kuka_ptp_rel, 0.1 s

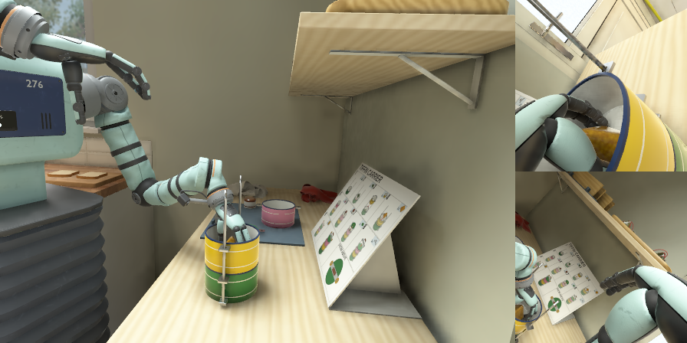R joints 66 56 -38 136 81 -75 66, 382 -27 1267, 27 33 -91, 58 70 42, 81, tips 13 -10 103, 20 89 104, 5 90 105. L joints 13 14 -6 107 45 -88 24, 478 195 947, 7 -4 -100, -95 30 -8, 48, tips 13 -10 104, 20 -70 105, 5 -72 106. Torso joints 376. Base. Camera 768 -348 1259, -39 90 -19, 91 41 4

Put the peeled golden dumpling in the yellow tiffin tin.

L: PTP_REL {A1 -0.10, A2 0.00, A3 -0.06, A4 0.07, A5 -0.20, A6 0.28, A7 -0.12}
L: GRIP(53.6)
